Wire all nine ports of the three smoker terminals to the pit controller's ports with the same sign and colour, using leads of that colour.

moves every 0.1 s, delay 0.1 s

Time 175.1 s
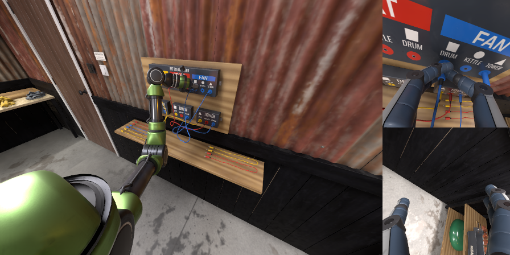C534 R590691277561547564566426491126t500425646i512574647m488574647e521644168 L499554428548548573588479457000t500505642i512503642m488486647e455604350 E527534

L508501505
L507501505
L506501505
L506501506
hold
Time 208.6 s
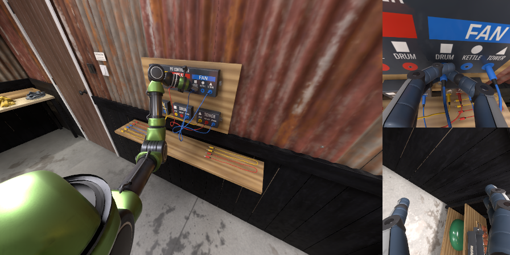C534 R591691277561547564566426491126t500425646i512574647m488574647e521645168 L500554430553547571581496442000t500506642i512506640m488488647e455600352 E527534

L501500500500500500500
L500499499
L499499498
L498498496
L498498496t500472482m500533481
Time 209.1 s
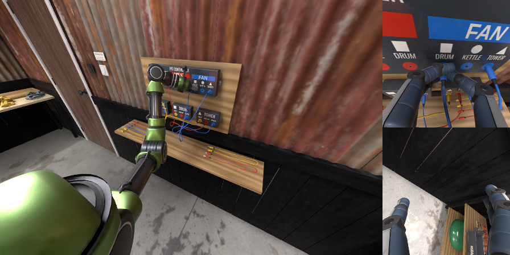C534 R590691277561547564566426491126t500425646i512574647m488574647e521644168 L500554429553547571582496442000t500506642i512506640m488488647e455600351 E527534

Lt500474484i500511493m500532482
Lt500479488i500507496m500528485
Lt500476486i500509495m500530484
Lt500473483i500511493m500532482
Lt500478487i500510494m500526487
Lt500492496i500503498m500510496
L498498496t500501500i500499500m500499500
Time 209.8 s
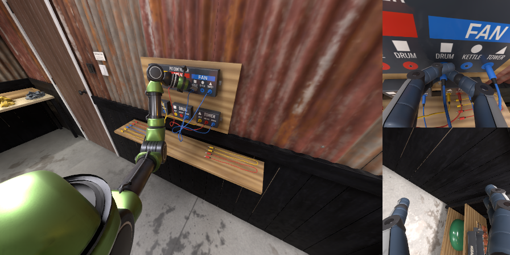C535 R590691276561547564566426491126t500425646i512574647m488574647e520644167 L499554429553547571582496442000t500507643i512505641m488488648e454600351 E527534

Lt500502500i500498500m500498500
L497498494t500503499i500497500m500497499
L493495488t500503499i500496500m500497499
L488491480t500504501i500487504m500498499
L484488469t500505502i500485505m500499499
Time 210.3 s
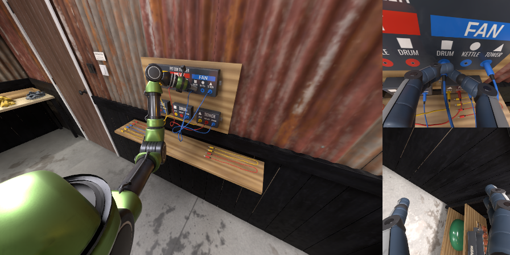C534 R590691276561547564566426491126t500425646i512574647m488574647e521644167 L497553426553547571582496442003t500512643i512500641m488483647e453601351 E527534

L485488460500498500500t500504502i500486505m500501499
L501498453500495500500
L519509450499491500500t500502501i500495502
L535519449499488500500i500497501
L542522449499487499500
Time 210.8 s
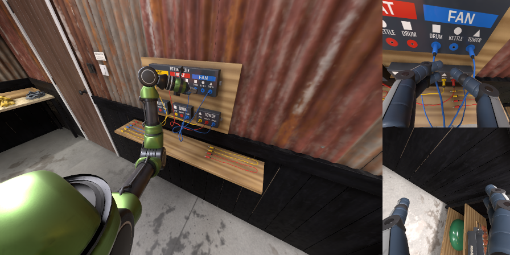C534 R590691276561547564566426491126t500425646i512574647m488574647e521644167 L499554407546547575586496450014t500516645i512486646m488484646e457610347 E527534

L543524450499487499500
L543524450499487499500
L542524450499486500500
L542524450499486500500
L542524451498486500500
